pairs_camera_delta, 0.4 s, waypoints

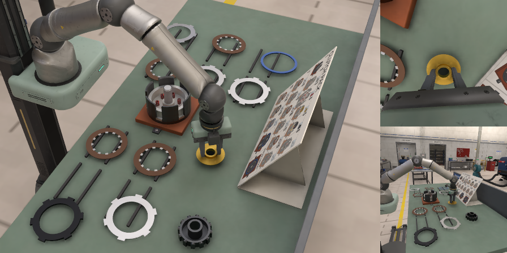R 63 75 1507, 1 69 73, 98 -13 11, 39. Base. Camera 1178, -1 -69 -73

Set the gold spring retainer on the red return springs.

position x=-67 y=-131 z=+3 rotation rx=+0.0 ry=-2.2 rz=-2.3 grip=-8
